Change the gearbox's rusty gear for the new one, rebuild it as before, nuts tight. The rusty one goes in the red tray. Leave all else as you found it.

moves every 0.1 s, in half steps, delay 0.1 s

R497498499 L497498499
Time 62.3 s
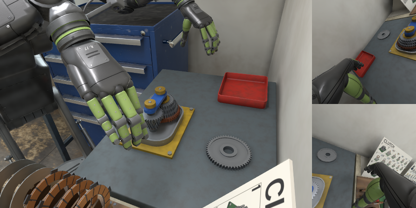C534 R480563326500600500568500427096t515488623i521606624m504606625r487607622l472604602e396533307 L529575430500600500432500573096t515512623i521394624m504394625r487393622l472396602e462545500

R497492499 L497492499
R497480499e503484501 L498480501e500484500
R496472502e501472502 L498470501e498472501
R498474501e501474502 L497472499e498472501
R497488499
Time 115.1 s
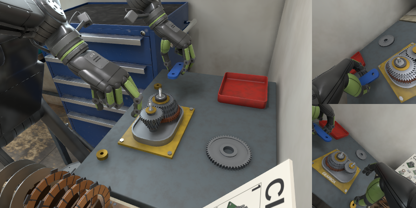C534 R474573352500600500596500474073t515502625i523591626m506591625r490540566l478539559e429494290 L512581404500600500408500540025t515473624i523433625m506433625r490457556l478458551e493504484

R571502538499484498500 L536554580e465512556
R565524534502484499500 L532562571500498500500
R545546522502488499500 L520566544
R521562510 L506566517t500485496
R503560501 L497550499
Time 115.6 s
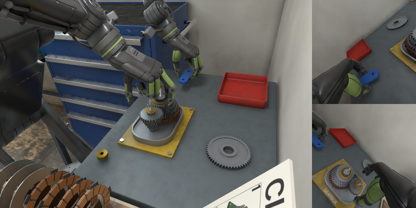C534 R490579361499600499599500486073t515502625i523591626m506591625r490541566l478539559e438495299 L520598422500600500408500539025t515473624i523433625m506433625r490457556l478458551e485509497

R496550497 L496532497
R496528497 L497514499
R496510500
hold
hold
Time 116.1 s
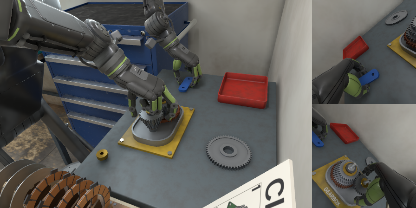C534 R490588361500600500599500486073t515502625i523591626m506591625r490541566l478539559e439503301 L520604422500600500408500539025t514473624i523433625m506433625r490457556l478458551e486513495

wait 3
R499496498t500511500i500490500m500488500
R499496498500498500500
Rt500510500i500490500m500488500
Rt500510500i500489500m500493500
Rt500498500i500495500m500500499
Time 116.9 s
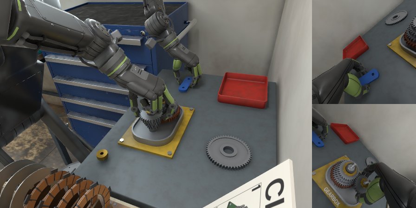C534 R490588360500600500599500487053t515512625i523581626m506580625r490541566l478539559e439502301 L520604422500600500408500539025t514473624i523433625m506433625r490457556l478458551e486513495

Rt500503499i500498499m500497499
Rt501515498i499494499m500492498r500500498l501501498
Rt502527495i499489498m500487497r500500497
Rt502529495i499486498m500486497l501500497
Rt502530494i499484497m499484496r500500497l500500498
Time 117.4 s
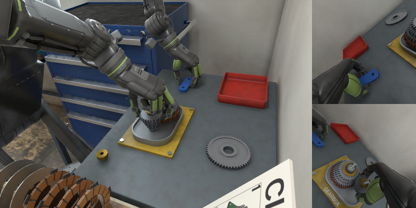C534 R490588360500600500599500487050t515513624i524578626m506578625r490541564l479540558e439502301 L520604422500600500408500539025t514473624i523433625m506433625r490457556l478458551e486513495

Rr500500497l500500498
Rl500500498
Rr500500497l500501498
L497498499
Rm501485496r500501497l500501498
hold
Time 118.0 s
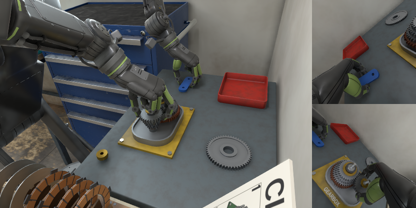C534 R490588360500600500599500487049t515514625i524577625m505577625r490541559l479540553e439502301 L520604422500600500408500539025t514473624i523433625m506433625r490457556l478458551e486513495

hold
Rr499501499l500501498
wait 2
Rt502530493r500501499
Lt502486496
R497496499 Lt501493499i500503500m500504499
R497492499 L498500501500502500500t500501500i500499500m500499500
R497480499 Lt500502500i500497500m500497500
R497464499 Lt500504500i500495500m500495500
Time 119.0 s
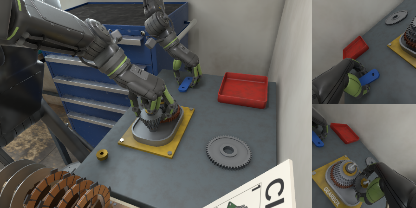C534 R490587360500600500599500487049t516514624i525577625m506578625r490543556l478542550e439502300 L520604422500600500408500540026t514474624i523433625m506433625r490457556l478458551e486513495

R498450501 L496488502t500509500i500491500m500491500r500502502l500501502
R498442501 L496472500t501510500i500490500m500490500r500501504l500501503
R497436499 L497448499t501506500i500494500m500495500r500502507l501502505
R497432499 L497428499l501501503
R498432501 L497420499i500501500r500500504l500500503
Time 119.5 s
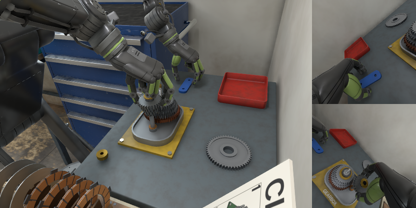C534 R490575360500600500599500487049t516514624i525577625m506578625r490543556l478542550e437494299 L520598422500600500408500540047t515484624i523422625m506422625r490459560l478459554e485511497

R497436499 L497422499r500500502l500500502e490466516
R505442488 L497434499r500500502e493468513
R513450473 L497452499r500500502l501500501
R520480456 L497474499r500500502l501500501
R527514443
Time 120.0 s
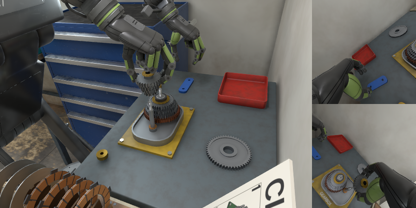C534 R492560358500600499599500487049t516514624i525577625m506578625r490543556l478542550e433484297 L520580422500600500408500539046t515484624i523423625m506422625r490459565l478460558e482503502

R531540437 Lr500501501l500501501
R532546439 L497498499
R530548440
R528548441
R528548441e496526493
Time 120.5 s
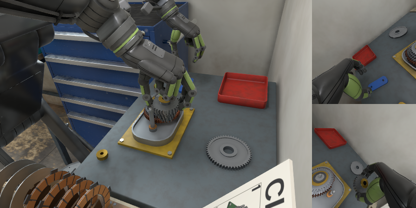C534 R501570342499600500599500487049t516514624i525577625m506578625r490543556l478542550e430491291 L520579422500600500408500540046t515484624i523423625m506422625r490460566l478461559e481502502

R528546441
R526550446
R523558452
R515558468
R504552487
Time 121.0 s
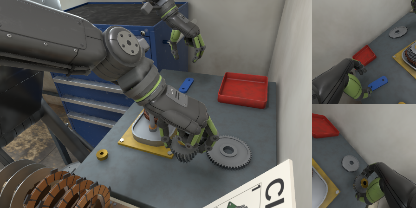C534 R509586328499600500599501487049t516514624i525577625m506578625r490543556l478542550e430500291 L520579422500600500408500540046t515484624i523423625m506422625r490460566l478461559e481502502

R499540498
R496524502
R497510499
R497502499
hold
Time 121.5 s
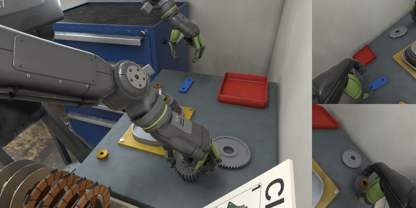C534 R510596326500600500599500487049t516514624i525577625m506577625r490543556l478542550e431507292 L520579422500600500408500540046t515484624i523423625m506422625r490460566l478461559e481502502

hold
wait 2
Ri497484497 L496498497
hold
L498496496
hold
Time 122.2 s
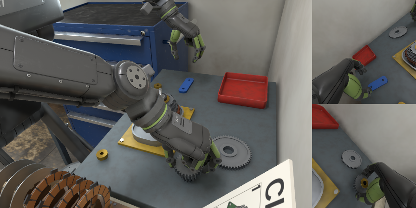C534 R510596326500600500599500487049t516514624i524577625m506577625r490543556l478542550e431507292 L520579422500600500408500540046t515484624i523423625m506422625r490460566l478461559e481503502

hold
R497496499
hold
hold
hold
hold
R497496499
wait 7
R497500499t501523496i498488498m500488497
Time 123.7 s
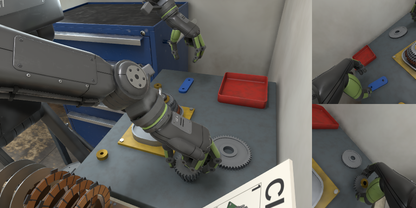C534 R510596326500600500599500487049t516514624i524577625m506577625r490543556l478542550e431507292 L520579422500600500408500540046t515484624i523423625m506422625r490460566l478461559e482502502

R497502499500498500500t500508499i499496499m500496499
Rt500499500i500501500m500501500
R497496499t500497500i500503500m500503500
R496478500t500495500i500505500m500505500
R496454505t499485500i500517500m500517500r500500503l500499504
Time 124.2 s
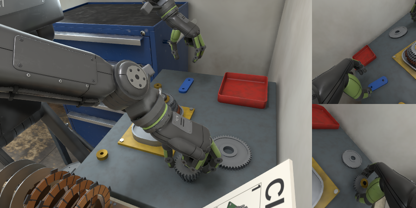C534 R510595326500600500599500488054t516511624i523580625m506580625r490543556l478542550e431507292 L520579422500600500408500540046t515484624i523423625m506422625r490460566l478461559e482502502

R490436525500498500500t499480499i500520500m500521500r500499504l500499503
R485430550500496500500t499486500r500498507l501498506
R480436571500494500500r500499504l500500503
R476450582500492500500r500501503l500500503
R476456589500490500500r500500502l500500502 L497498499
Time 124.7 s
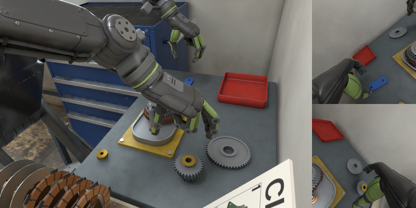C534 R507579338500600499600500491094t515492624i523601625m506601625r490541563l478540556e431498292 L520579422500600500408500540046t515484624i523423625m506422625r490460566l478461559e482502502

R475458587500490500500r500500502
R474462590500492500500
R473476588501492502500r500499501l501500501e534484541
R475510582501492502500r500499501e534504541
R477544574500492500500
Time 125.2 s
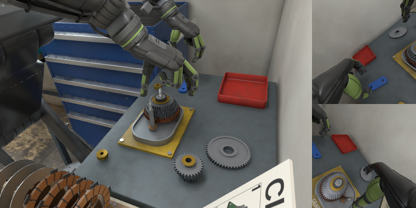C534 R500571362500600499600500499094t515492624i523601625m506602625r490541565l479540558e438492299 L520579422500600500408500540046t515484624i523423625m506422625r490460566l478461559e482502502

R479566560500494500500r500500501l500499501
R486564547502496499500
R489558528502496499500
R493542513
R495520503
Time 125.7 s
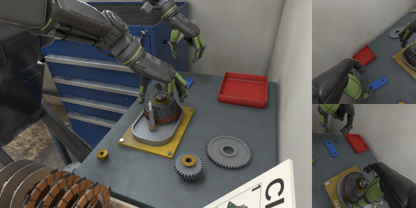C534 R497587375500600500600500504094t515492624i523601625m506602625r490540566l479539560e445504309 L520579422500600500408500540046t515484624i523423625m506422625r490460566l478461559e482503502

R496506500500500500500
hold
hold
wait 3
R497504499
R497512499
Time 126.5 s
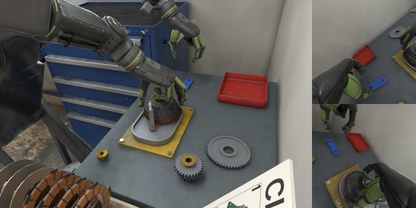C534 R496589375500600500600500504094t515492624i523601625m506602625r490540566l479539560e445506310 L520579422500600500408500540046t515484624i523423625m506422625r490460566l478461559e481503502

R497518499
R497516499
R497508499
hold
hold
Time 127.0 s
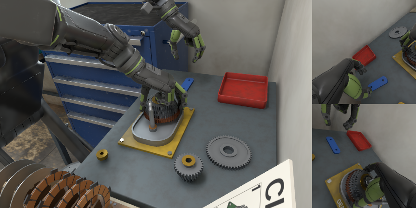C534 R496593375500600500600500504094t515492624i523601625m506602625r490540566l479539560e446509310 L520579422500600500408500540046t515484624i523423625m506422625r490460566l478461559e481503502

Rt500506500i500494500m500494500
Rt500512500i500488500m500488500
Rt500512500i500488500m500488500
Rt500506502i500499501m500499501
Rt501523502i499492502m500492500r500500497l500501498
Rt502539500i499484502m500485499l501500497
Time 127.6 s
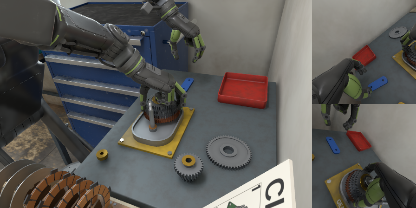C534 R496593375500600500600500504084t515496625i524595626m506595625r490540566l479539560e446509310 L520579422500600500408500540046t515484624i523423625m506422625r490460566l478461559e482503502

Rt502543497i499480501m500481498r500500497l501501497
Ri499479501m499480498r500500497l501501497
Rr500500497
Rr500500497l500500498
Rt503541496r500500497l500500498
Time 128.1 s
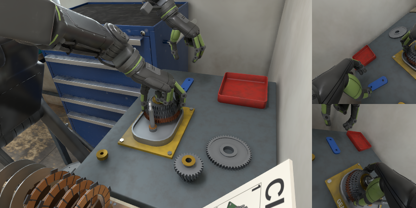C534 R496593375500600500600500504081t514499625i524595626m506595626r490540561l479540555e445509310 L520579422500600500408500540046t515484624i523423625m506422625r490460566l478461559e482503502

hold
Ri498479500r500501497l500501498
hold
R499498498
R499496498m500480498r499501499l500501499
R499490498500502500500
R499486498
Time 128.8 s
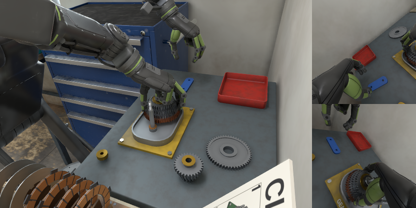C534 R496593375500600500600500504081t515499625i523595626m506595625r490542557l478542552e445509310 L520579422500600500408500540046t515484624i523423625m506422625r490460566l478461559e482503502

R500480500r500501499
R498474501
R498476501
R498482501
hold
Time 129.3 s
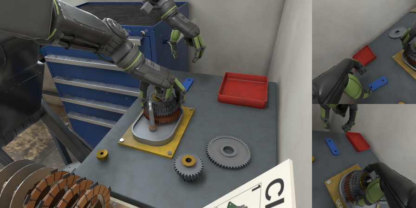C534 R496590375500600500600500503080t516499625i523595626m506595626r490543556l478542551e445507310 L520579422500600500408500540046t515484624i523423625m506422625r490460566l478461559e481503502

hold
hold
R500478500 Lt500512500i500487500m500488500
R500460500 Lt500524500i500475500m500476500
R498446501 Lt500526499i500474499m500474500
R498440501t501542497m501481498
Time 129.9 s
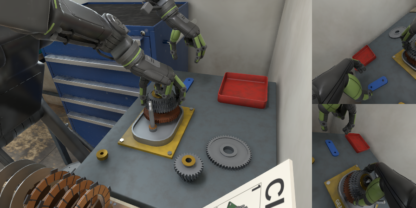C534 R496587375500600500600500503080t515499625i523595626m506594626r490543556l478542551e445504309 L520579422500600500408500540070t515495625i523410626m506410625r490460566l478461559e481503502

R498440501
R497434499
R495434494
R494440488 L495498496
R487454471 L488500481500504500500
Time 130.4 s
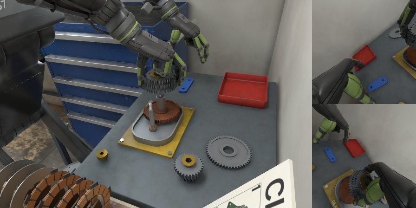C534 R496572375500600500600500504080t515499625i523595626m506594626r490543556l478542551e443494307 L520579422500600500408500539096t515512623i523394624m506394625r490460566l478461559e481503502

R483464453e469474462 L481504467500508500500
R478478439e461480455 L476508456499510498500
R477490433502500499500e455488451 L476508454499510498500
R473500433e454500454 L475510455500510500500
R475500437e452498455 L476506454500510500500
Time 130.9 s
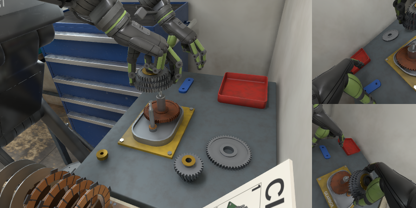C534 R492566362500600500600500503080t515499625i524595626m506594626r490543556l478542551e434489297 L516581413500600500411500546096t515512623i523394624m506394625r490460566l478461559e486504496

R477510438e455506460 L476508454500510500500
R479522441e460516466 L475508455500510500500
R480534447e464522469 L476508454500510500500
R481544454e473526478 L476508454499512498500
R482550460 L476508454499512498500
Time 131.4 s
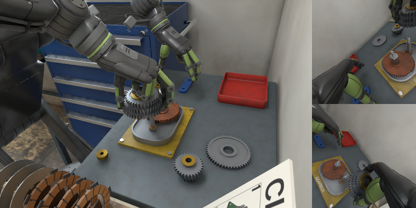C534 R487571346500600500600500504080t515499625i524595626m506594626r490543556l478542551e423492286 L510584401500600500416500554096t515512623i523394624m506394625r490460566l478461559e492506485

R485550465500500500500 L476508456500510500500
R485552467 L476508456500510500500
R487552466 L477508455500510500500
R485552467e476550488 L476508454500510500500e514508453
R487550471e474552489 L477508455499510498500e512506453
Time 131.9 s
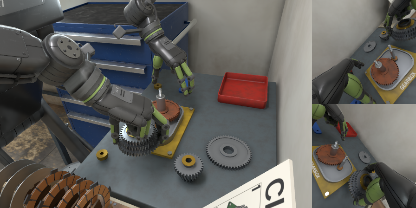C534 R484587336500600500600500504080t515499625i524595626m506594626r490543556l478542551e417502281 L504587388500600500422500562096t515512623i523394624m506394625r490460566l478461559e496509474

R491544478e487540496 L476508456499512498500e509508455
R494534488 L476512458500510500500e508512458
R495524496 L482516464500508500500e505516462
R496516502 L486518476498506501500e502516472
R497504504 L492512488
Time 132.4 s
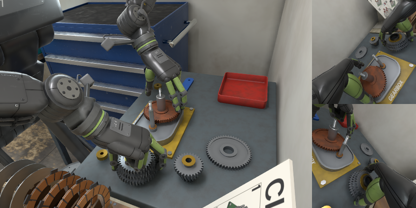C534 R482600330500600501600500504080t515499625i524595626m506595626r490543556l478542551e413512280 L499591376501600500428500569096t515512623i523394624m506394625r490460566l478461559e499512462

R499496503
L499498503499500498500
hold
hold
hold
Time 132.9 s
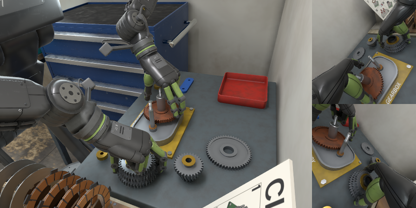C534 R482601331500600501600500504080t515499625i524595626m506595626r490543556l478542551e413513280 L498592374501600499429501570096t515512623i523394624m506394625r490460566l478461559e499514461

hold
R499492503 L497498504
L498498505
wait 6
L496506502
L496514500
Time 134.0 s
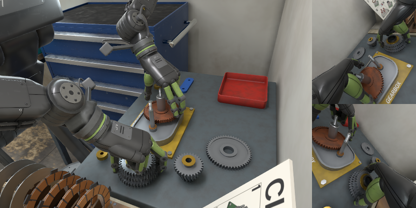C534 R482601331500600501600500504080t515499625i524595626m506595626r490543556l478542551e413513280 L498592375501600499429501570096t515512623i523394624m506394625r490460566l478461559e499514461

L496516502501502502500
L498514501
L499508503500500500500
hold
hold
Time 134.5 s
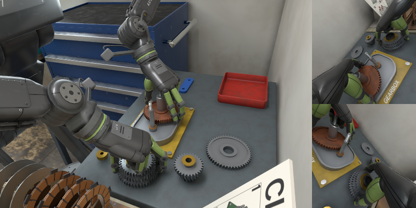C534 R482601331500600501600500504080t515499625i524595626m506595626r490543556l478542551e413513280 L498596375500600500430500571096t515512623i523394624m506394625r490460566l478461559e498516460

hold
Lt500488501i500508501m500512500
R499492503
Lt500496501i500507501m500510500
Lt500490503i500505502m500502501r500500499
Lt500480504i500509503m500507501r500500497l501499498
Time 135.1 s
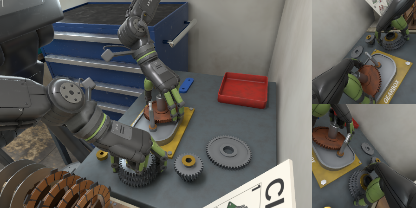C534 R482601331500600501600500503080t515499625i524595626m506595626r490543556l478542551e413513280 L498597375500600500429500571094t515508623i524399625m506400625r490460566l478461559e498516460

Lt501469503i499512503m500510501
L498498501t501471502i499513502m500511500r500500497l501499497
Li499514502m500512500r500500497
Lt501474502r500500497l500500498
Lt501473502r500500497l500500498
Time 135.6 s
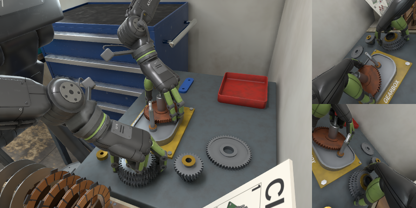C534 R482601331500600501600500504080t515499625i524595626m506595626r490543556l478542551e413513280 L498596375500600500429500571092t515507624i524399625m506399625r490460562l479460556e498516460

hold
Lr500499497l500499498
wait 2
L498494501r500499498l500499498
L498492501
L498488501
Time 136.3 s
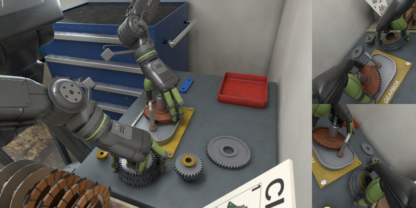C534 R482601331500600501600500504080t515499625i524595626m506595626r490543556l478542551e413513280 L498596375500600500429500571092t515507624i524399625m506400625r490459557l478458552e498516460

L498478501r500499499
R496492502 L498468501
L498460501
L498452501e504470503
L496448502e505462504
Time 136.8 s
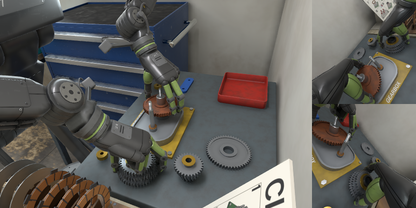C534 R482601331500600501600500504080t515499625i524595626m506595626r490543556l478542551e413513280 L498590375500600500429500571092t515507624i524399625m506400625r490458556l478458551e499513461

L496448502e503464501
L498452501
L498452501
L497450504
L500448504
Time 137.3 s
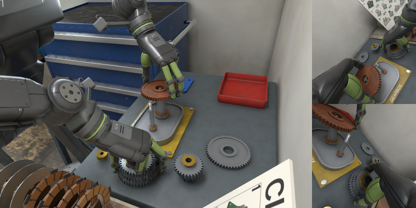C534 R482601331500600501600500504080t515499625i524595626m506595626r490543556l478542551e413513280 L498577375500600499429500571092t515507624i524399625m506400625r490458556l478458551e499505463

L507456505502496499500
L519472511502488499500
L531488516501482502500e498488505
L541502519500478500500e498500505
L548510523500474500500e498510505
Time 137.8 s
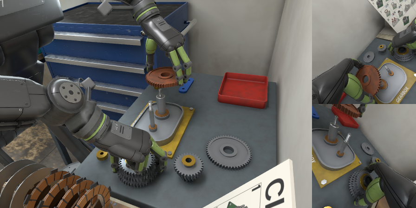C534 R482601331500600501600500503080t515499625i524595626m506595626r490543556l478542551e413513280 L503570377500600500423500563092t515507624i524399625m506400625r490458556l478458551e499499465

L548514525500472500500e499510503
L548512525500472500500
L548514523499472498500
L548516523499472498500
L548514523500472500500i498513502m501512500r500499500
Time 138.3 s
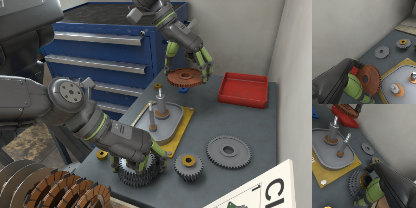C534 R482601331500600501600500504080t515499625i524595626m506595626r490543556l478542551e413513280 L517575383500600500409500541092t515507624i524399625m506400625r490458556l478458551e499502467

L548514525500472500500
L548514525501472497500
L548512523501472497500e502508490
L547512521500474500500e502506490
Rt502541497i497478501m501481498 L548514523500474500500e502508490
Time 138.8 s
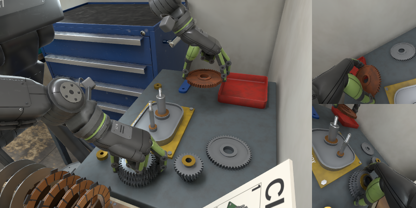C534 R482601331500600501600500504080t515499625i524595626m506595626r490543556l478542551e413513280 L531580389500600500401500516092t515507624i524399625m506400625r490457556l478458551e499505466

L548514523499472498500e502514486
L548514523501472497500e502512486
L548512523500472500500e502512481
L546514524500472500500e502514481
L548512523499472498500e502514477
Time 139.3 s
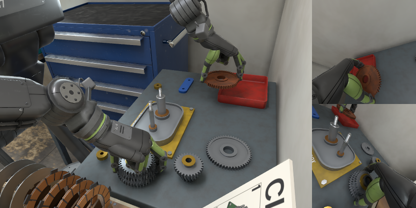C534 R482601331500600501600500503080t515499625i523595626m506594626r490543556l478542551e413513280 L545585396500600500401500490092t515507624i524399625m506400625r490457556l478458551e499509463

L546516524502474499500e501518475
L547512521501474497500e502512470
L545512522499474498500
L539510520500476500500
L533506517500480500500
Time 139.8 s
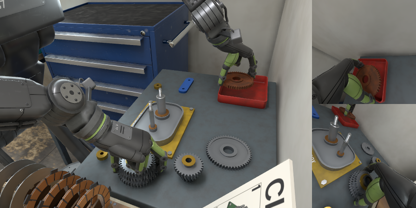C534 R482601331500600501600500503080t515499625i523595626m506595626r490543556l478542551e413513280 L558590402500600500406501466092t515507624i524399625m506400625r490457556l478458551e499512457

L527506513499484498500
L522502511501488497500
L513502509502490499500
L507500505500494500500
L502496504
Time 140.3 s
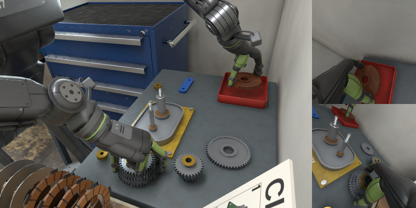C534 R482601331500600501600500503080t515499625i523595626m506595626r490543556l478542551e413513280 L565593405500600501411501454092t515507624i524399625m506400625r490457556l478458551e499515451

hold
hold
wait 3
L497494499
hold
hold
